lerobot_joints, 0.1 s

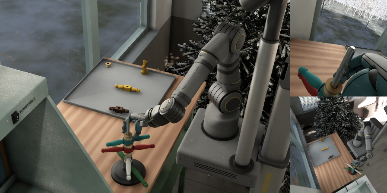R joints -44 1 25 124 123 -60 -33, 318 297 186, 31 30 -90, 79 -60 7, 34, tips 12 16 104, 17 63 105, 3 63 105. Torso joints 570. Base. Camera -125 1257 1149, 30 -74 -60, -92 -39 2
{"j1.pos": -44.5, "j2.pos": 1.1, "j3.pos": 25.2, "j4.pos": 123.7, "j5.pos": 122.9, "j6.pos": -60.3, "j7.pos": -32.9, "grip.pos": 43, "thumb_x.pos": 12.5, "thumb_y.pos": 15.6, "thumb_z.pos": 104.4, "index_x.pos": 17.3, "index_y.pos": 62.6, "index_z.pos": 105.3, "middle_x.pos": 3.0, "middle_y.pos": 62.5, "middle_z.pos": 104.9, "t1.pos": 569.6, "forward.pos": 0.0, "left.pos": 0.0, "turn_left.pos": 0.0}

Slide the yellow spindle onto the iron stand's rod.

{"j1.pos": -43.5, "j2.pos": -7.8, "j3.pos": 23.9, "j4.pos": 128.3, "j5.pos": 127.8, "j6.pos": -59.8, "j7.pos": -37.6, "grip.pos": 55, "thumb_x.pos": 12.5, "thumb_y.pos": 10.4, "thumb_z.pos": 104.4, "index_x.pos": 18.2, "index_y.pos": 67.3, "index_z.pos": 105.3, "middle_x.pos": 3.0, "middle_y.pos": 68.3, "middle_z.pos": 104.9, "t1.pos": 569.6, "forward.pos": 0.0, "left.pos": 0.0, "turn_left.pos": 0.0}
